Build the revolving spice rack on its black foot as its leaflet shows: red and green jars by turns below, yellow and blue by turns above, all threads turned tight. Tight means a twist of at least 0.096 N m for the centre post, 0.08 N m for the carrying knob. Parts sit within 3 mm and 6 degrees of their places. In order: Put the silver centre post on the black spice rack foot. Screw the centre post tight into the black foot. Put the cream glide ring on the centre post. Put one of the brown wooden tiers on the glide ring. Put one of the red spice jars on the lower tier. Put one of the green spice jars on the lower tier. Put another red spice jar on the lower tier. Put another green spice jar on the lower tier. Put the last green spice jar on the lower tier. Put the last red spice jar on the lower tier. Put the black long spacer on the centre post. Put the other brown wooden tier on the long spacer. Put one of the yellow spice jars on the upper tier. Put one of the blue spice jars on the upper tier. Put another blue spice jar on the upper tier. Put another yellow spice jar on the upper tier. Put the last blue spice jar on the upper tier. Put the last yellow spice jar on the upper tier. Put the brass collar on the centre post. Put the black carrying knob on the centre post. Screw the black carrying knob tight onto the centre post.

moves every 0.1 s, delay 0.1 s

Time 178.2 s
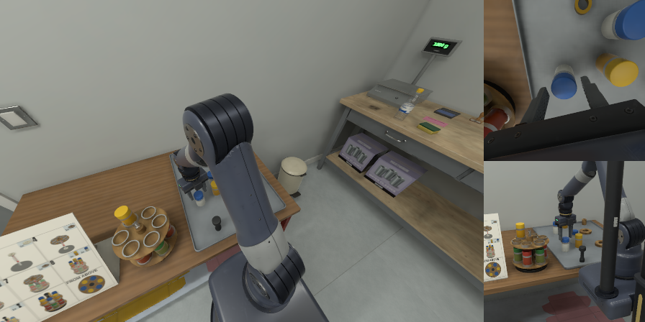C546 R451656350500600500574500567056e491535307

R501511499
R501505500500500500500
hold
hold
R501500500500500500480
hold
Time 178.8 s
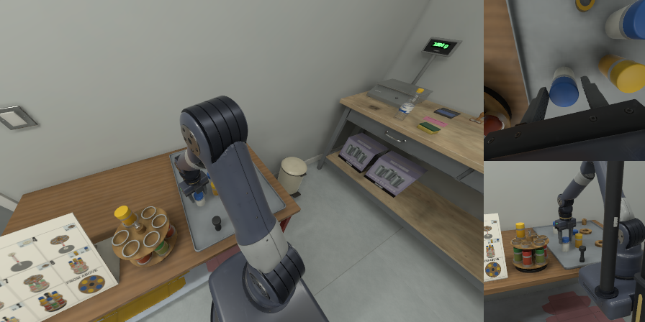C546 R452659350500600500574500567056e489536308

hold
hold
hold
hold
R501487499
R500473499500500500490
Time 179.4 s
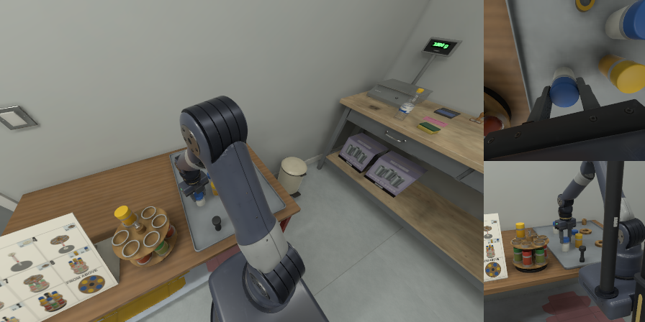C546 R452657350500600500574500567042e490535307

R499463497
R499459494500498500500
R497457490500497500500
R494459486500496500500
R490460478500493500500
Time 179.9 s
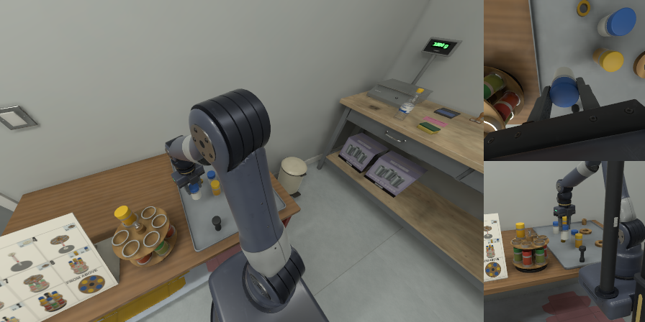C546 R450636346500600501571500570041e499528296

R487461470500490500500
R483469462499488500500
R479475455499486500500
R476481449500484500500
R477486449500484500500
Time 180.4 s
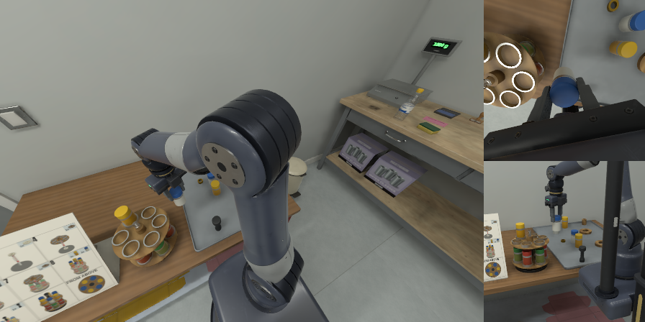C546 R439620324500600501552499585041e504524283

R477489449499484500500
R477491450499484500500
R479497455499486500500
R484504465499489500500
R489512476499492501500
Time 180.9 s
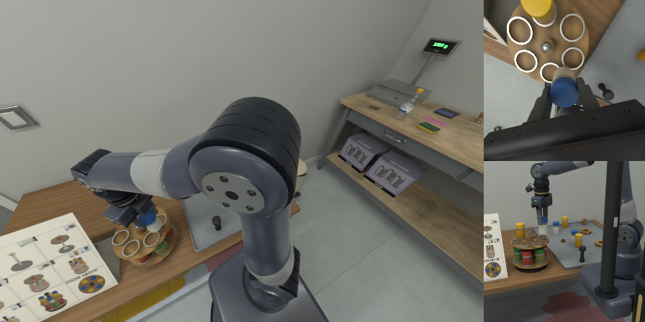C546 R428617300501600501528499596041e502524278

R494516487
R498511495500498500500
R500504499500499500500
hold
hold
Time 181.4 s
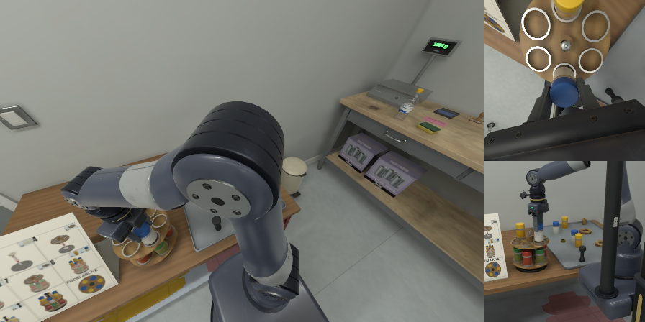C546 R426622296500600500524500597041e500525278

hold
R502501500
R502504501
R501505501
R501505501
R501504500
